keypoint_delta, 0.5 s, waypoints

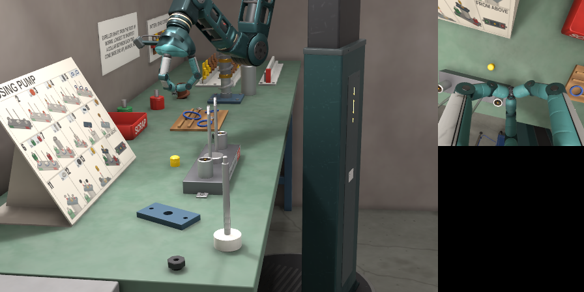R -123 306 1483, -8 100 -4, 42 7 91, 9, tips 0 -13 135, 11 7 136, -11 6 136. Base. Camera 477, -1 29 96, 100 3 0

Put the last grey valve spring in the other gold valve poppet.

R557485313511500505493498491t500503498i495497496m507496495 B500500500
